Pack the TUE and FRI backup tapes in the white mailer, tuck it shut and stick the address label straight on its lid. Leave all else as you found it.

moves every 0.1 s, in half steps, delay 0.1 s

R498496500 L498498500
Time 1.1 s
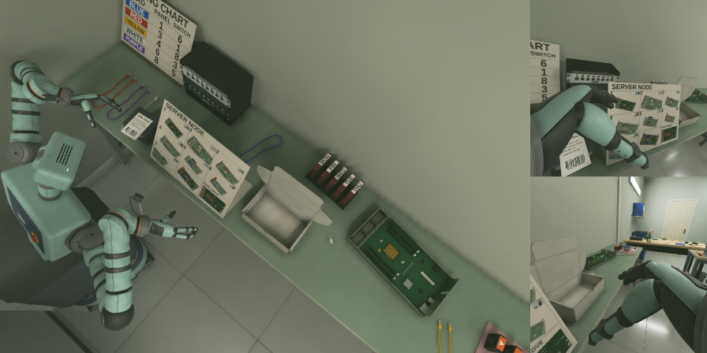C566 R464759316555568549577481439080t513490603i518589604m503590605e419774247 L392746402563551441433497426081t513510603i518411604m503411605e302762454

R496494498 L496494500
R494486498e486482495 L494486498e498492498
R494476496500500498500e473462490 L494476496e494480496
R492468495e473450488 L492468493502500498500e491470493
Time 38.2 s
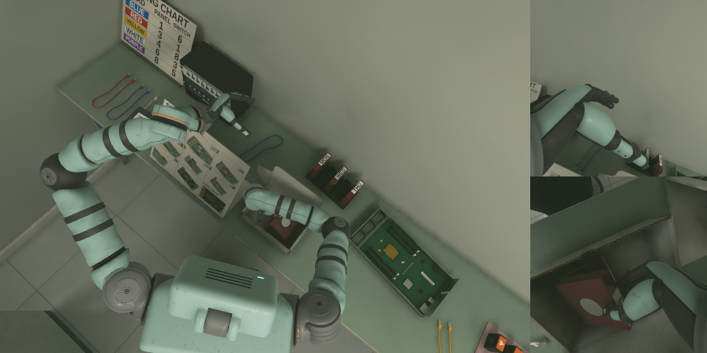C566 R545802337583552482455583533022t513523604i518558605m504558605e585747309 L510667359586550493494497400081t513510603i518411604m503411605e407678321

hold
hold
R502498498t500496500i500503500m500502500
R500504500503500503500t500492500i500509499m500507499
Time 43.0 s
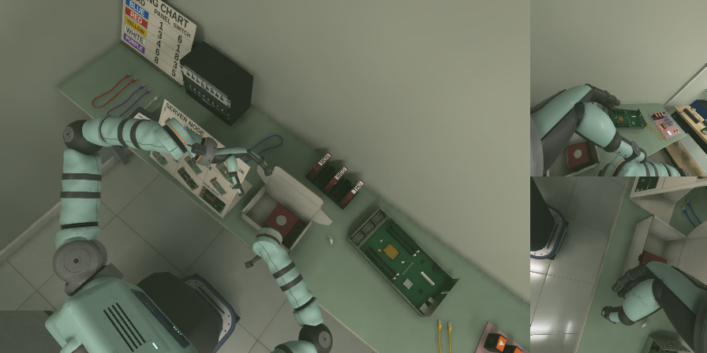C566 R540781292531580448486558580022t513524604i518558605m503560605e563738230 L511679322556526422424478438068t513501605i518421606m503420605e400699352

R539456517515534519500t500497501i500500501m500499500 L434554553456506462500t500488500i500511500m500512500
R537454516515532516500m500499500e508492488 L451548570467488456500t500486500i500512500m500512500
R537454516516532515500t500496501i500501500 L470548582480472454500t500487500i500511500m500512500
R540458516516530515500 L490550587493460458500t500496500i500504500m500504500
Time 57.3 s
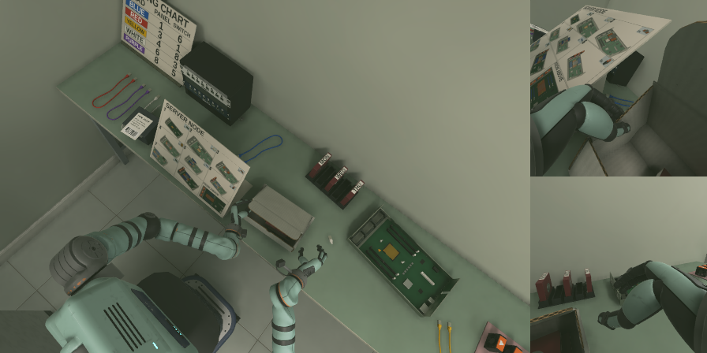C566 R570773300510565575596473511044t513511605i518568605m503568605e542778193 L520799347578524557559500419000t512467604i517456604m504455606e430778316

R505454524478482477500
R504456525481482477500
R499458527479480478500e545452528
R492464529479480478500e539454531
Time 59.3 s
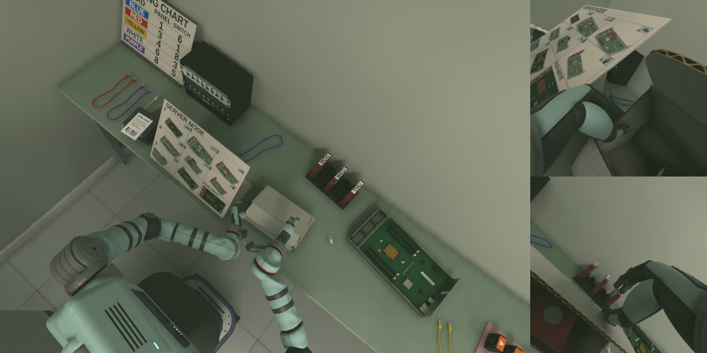C566 R551776319529587540551450570035t513519603i518568605m503568605e554762216 L520800346578524557559500419000t509468604i517457604m504456605e430778316

R515548522492500506500t499486502
R521548528488500507500t500482502 Lt506479491m500503499
R524546530486500509500t499478503 Lt510478491
R519540523489500509500t499475502
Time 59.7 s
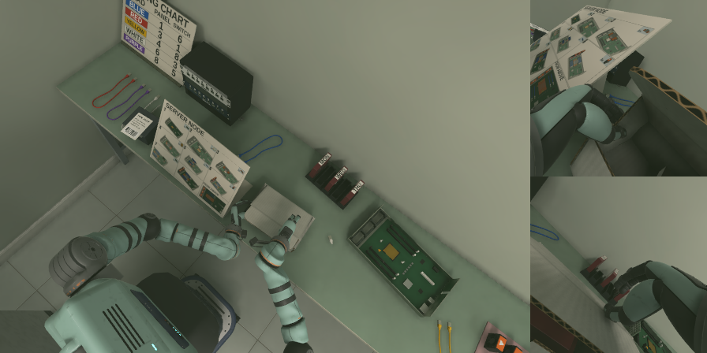C566 R555784324524591533554459574030t513525602i518568605m503568605e555760221 L520800346578524557559500419000t503469603i517458603m504457605e430778315

R509528511t499472502 Lt513477491
Rt499468501
Rt499465500
Rt499465499 Lt512476490i499515492m499502499
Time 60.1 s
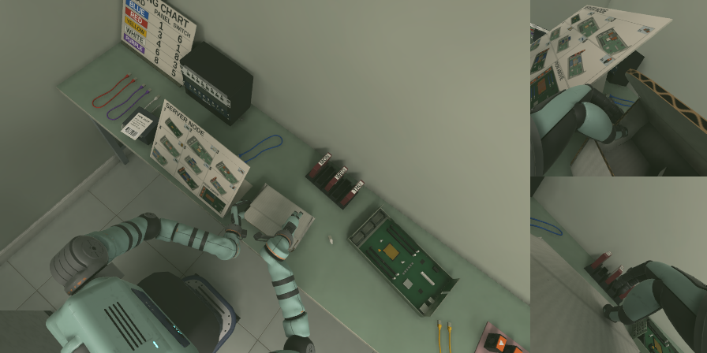C566 R556785326522593531555462575034t513521604i518568605m503568605e554759223 L520800347578524557559500419000t506469604i517459603m504457605e430778315

R498508496t499465497
R501486499503500497500t499464496
R506462503505500494500t499467495 L500492500
R506446505508500494500t499475494e510480507 L500486500t511479491i498512493m500500501
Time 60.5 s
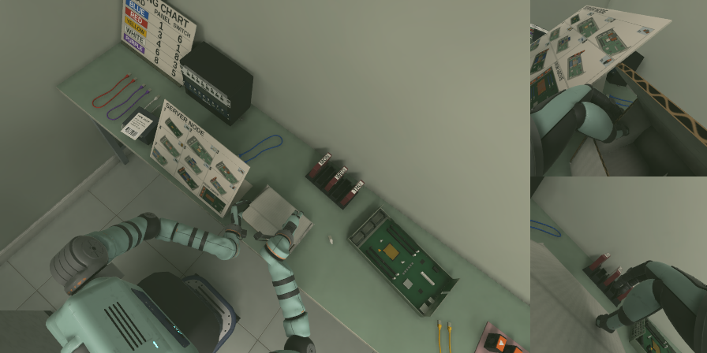C566 R557783326523592532554461574054t514500605i518568605m503568605e555759223 L520799347579524557559500419000t509469604i518459603m503457605e430778316

R503436503508500494500t498488496e513478507 L500482500t509477490i498514492m500501500
R496434493508500494500t499498499e510484501 L499480499i497516491
R491436483508500494500t500513503e508492494 L499484499t507479490m500503498
R488438478508500494500t500522505e508492491 L499488499
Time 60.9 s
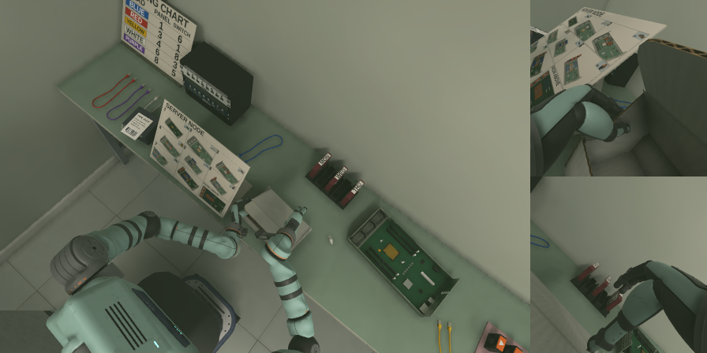C566 R557770326526589537553454572070t512485600i518568605m503568605e557756223 L520796347579524557559499419000t511467604i518457604m503456606e430777317

R487450479505500494500t501521503e507496493
R491470486504500496500t501516501e503498497
hold
hold
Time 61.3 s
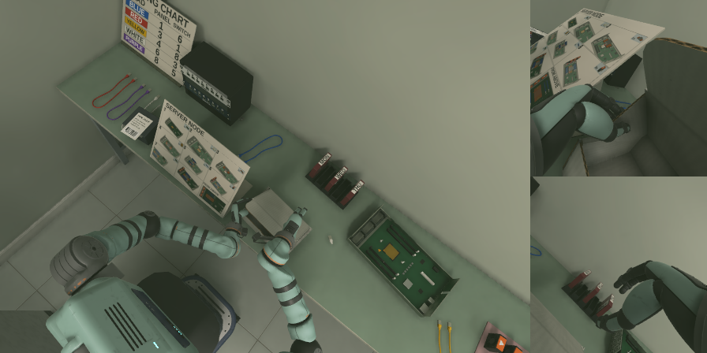C566 R555761323529586541551450570046t513509604i518568605m503568605e558755222 L520796347579524557559500419000t511467604i519457604m503456605e430777317

hold
Lt508479490
hold
hold
R497498500
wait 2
R495496487500506500500 L499496501510500493500
R492494479500512500500 L499494501518502484500
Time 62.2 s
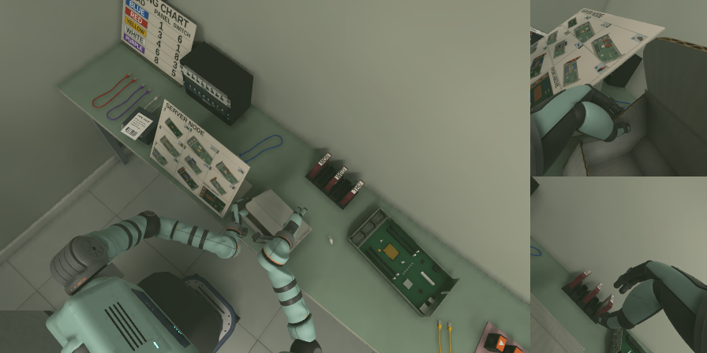C566 R555761323530587540551450570044t513511604i518568605m503568605e558755222 L520796347579523557559500419000t512467604i519457604m503456605e430777317

R491492478500514500500 L500492500521502481500
R491492478500514500500 L500492500519502480500
R489498476499512499500 L500492500519502480500i497518490m501502500
R488502475499510499500 L500492500519502482500
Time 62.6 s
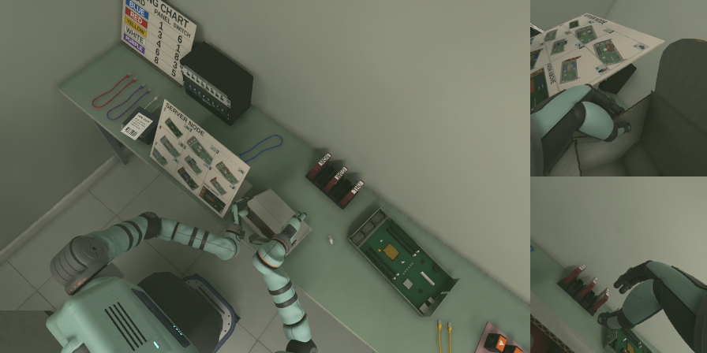C566 R554761318533587537558450564044t513511604i518568605m503568605e555760222 L521794348581504558558503419000t513467604i519457604m503456605e431777316

R484508476500506500500e491514492 L500494500514500488500
R484516479e494512489
R482520481e494514486
R481524482e494514486
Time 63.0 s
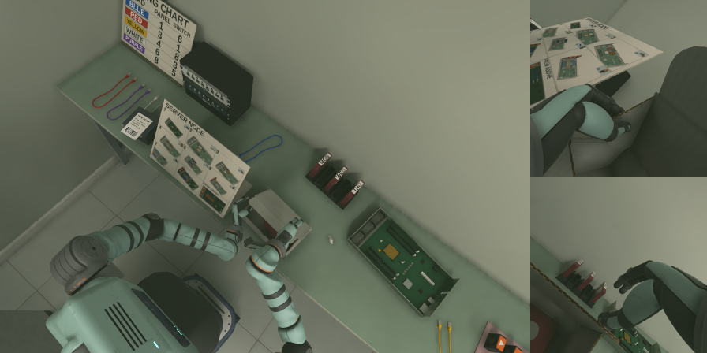C566 R551764313535587536560450562043t513512604i518568605m503568605e553763219 L521793348581494558558506419000t514467604i518457604m504456606e432777315

R484528485
R487532488 Lt506480491m500503498
R488534489t500496501
R490532493
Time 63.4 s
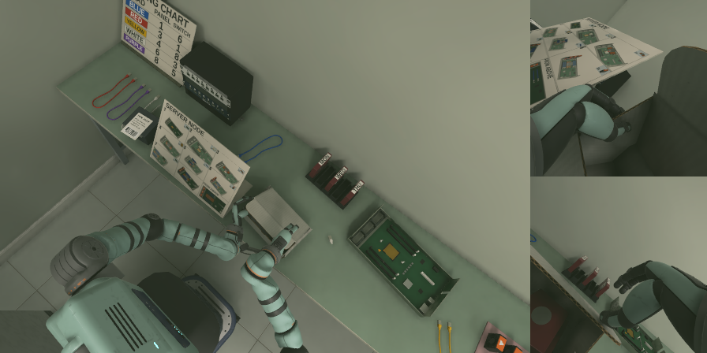C566 R548770310535587536560450562041t512514604i518568605m503568605e551766216 L521793348581494558558506419000t513467604i518458604m504456606e432777315

R493520496t500495501
Rt501494500
Rt501493500
hold
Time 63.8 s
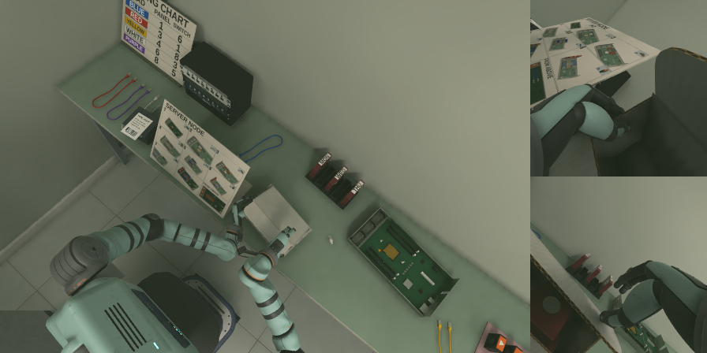C566 R547773310535587536560450562041t512514604i518568605m503568605e551767215 L521793348581493558558506419000t513467604i518458604m503455605e432777315

R500498500500502500500t501493500
R503488503500504500500t501493500
R507476507500506500500t501493500
R507468510500506500500t501494500e502490521
R507466510501506499500
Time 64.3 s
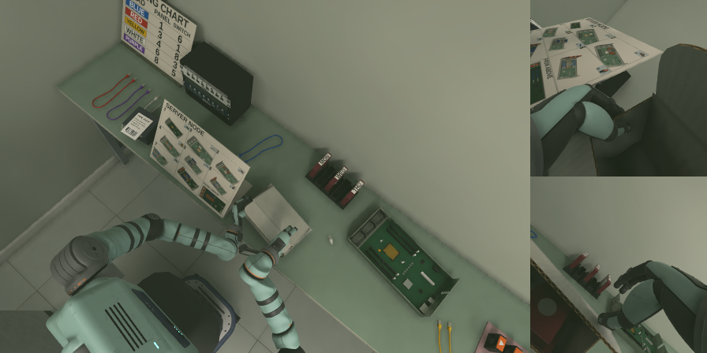C566 R549770311535587534563451560046t513509604i518568605m503568605e550766218 L521793348581493558558506419000t513467604i518458604m503455605e432777315

R503468514
R498470520500502500500t500499500
R494470524
R494474524t500501500
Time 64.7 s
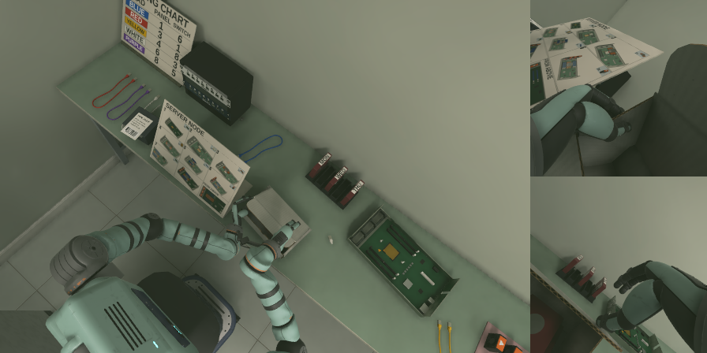C566 R550765314537587534564450559048t513507604i518568605m503568605e549765222 L521793348581494558558506419000t514467604i518458604m503456605e432777315

R495484514t500502500
Rt500503500
R499496499
Rt499502500 Lt504479491m500502500
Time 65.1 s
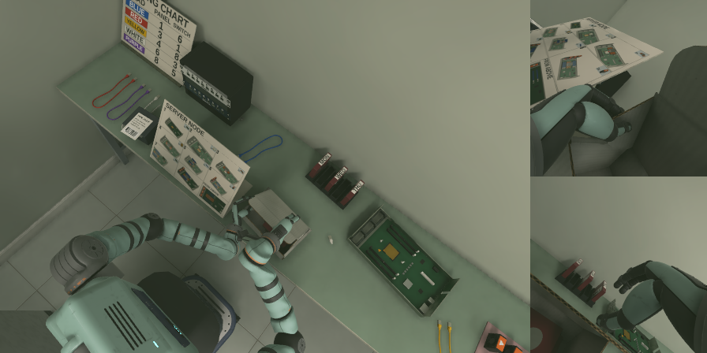C566 R549762318537587534564450559045t513510604i518568605m503568605e548764227 L521793348581494558558506419000t514467604i518457604m503456605e432777315

Rt499502500 Lt503484494i498514493
Lt501495498i499505498m500501500
Rt500501500 Lt500501500i500499500m500500499
Lt500501500m500499500
Lt501502500i500499500m500498500
Lt501502500i500498500m500497500
Lt501504500i500496500m500495500
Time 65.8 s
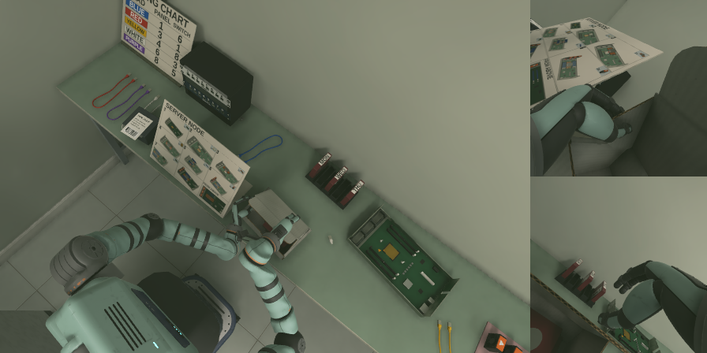C566 R549762318537587534564450559044t513511604i518568605m503568605e548764227 L521793348581493558558506419003t514470604i518455605m503455605e432777315

Lt500502500
Li500497500m500496500
Lt499501500i500497500
L499498499499500501500m500498500
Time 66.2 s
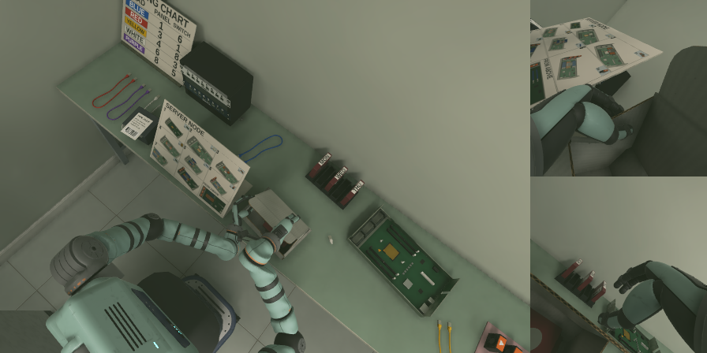C566 R549762318537587534564450559044t513511604i518568605m503568605e548764227 L521793348581493558558506419009t514472604i518451605m503450605e432777315

L499504499492502506500i500498500
L499512499486502512500
L499516499484502515500e496496507
L499516499484502515500
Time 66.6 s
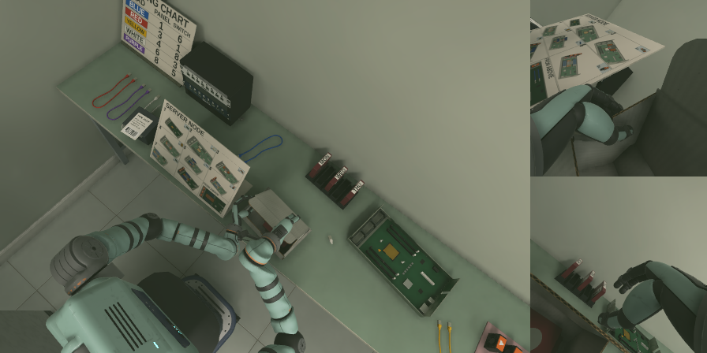C566 R549762318537587534564450559044t513511604i518568605m503568605e548764227 L521796348582503557557503418012t513473604i518449605m503448605e431777316

L499516499484500518500
L500514500485500516500
L500508500492502509500
hold
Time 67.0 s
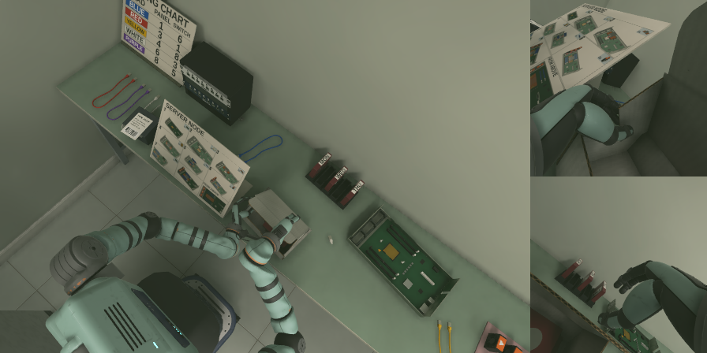C566 R549762318537587534564450559044t513511604i518568605m503568605e548764227 L521800348581518555556500417012t513473604i518449605m503448605e430777316

hold
Lt499498500i499501500m500503500
Lt499496500i499503500m500505500
hold
Lt500496500i500503500m500505500
